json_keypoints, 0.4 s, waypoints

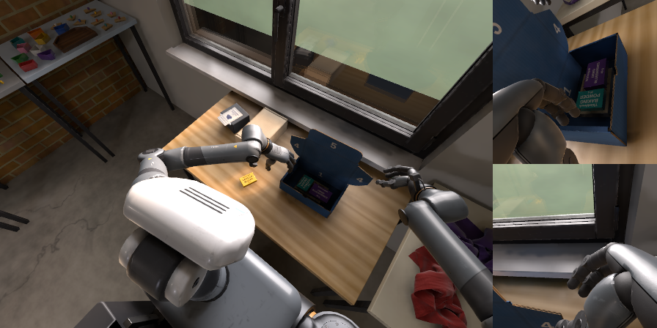R 631 -190 956, 0 67 -74, 98 -16 -14, 40, tips 17 18 123, 26 75 124, 6 75 124, -15 75 121. L 495 149 854, 0 0 -100, -61 79 0, 68, tips 17 -4 124, 27 -89 125, 6 -89 125, -16 -90 121. Base. Camera 86 -89 1672, 36 38 -85, 63 -77 -7
{"right": {"points": [630.4, -270.8, 1044.5, 601.5, -185.6, 959.7, 660.2, -195.1, 951.3], "thumb": [17.1, 18.4, 123.0], "index": [26.1, 74.7, 124.1], "middle": [5.6, 75.2, 124.4], "ring": [-15.1, 74.7, 121.4]}, "left": {"points": [496.0, 148.8, 973.6, 468.7, 183.8, 853.7, 522.3, 113.7, 853.5], "thumb": [16.6, -4.5, 123.6], "index": [27.4, -89.3, 124.8], "middle": [5.6, -89.2, 124.7], "ring": [-16.4, -89.6, 121.0]}, "base": [0.0, 0.0, 0.000]}

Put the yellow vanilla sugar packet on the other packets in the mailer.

{"right": {"points": [630.3, -270.9, 1044.2, 601.4, -185.7, 959.4, 660.0, -195.2, 951.0], "thumb": [17.2, 18.2, 123.0], "index": [25.8, 74.8, 124.0], "middle": [5.6, 74.7, 124.3], "ring": [-14.8, 74.8, 121.4]}, "left": {"points": [470.8, 206.9, 971.6, 461.5, 250.1, 851.6, 478.2, 162.9, 851.7], "thumb": [16.6, -4.2, 123.6], "index": [27.7, -88.9, 124.8], "middle": [5.6, -88.8, 124.7], "ring": [-16.9, -90.0, 121.0]}}
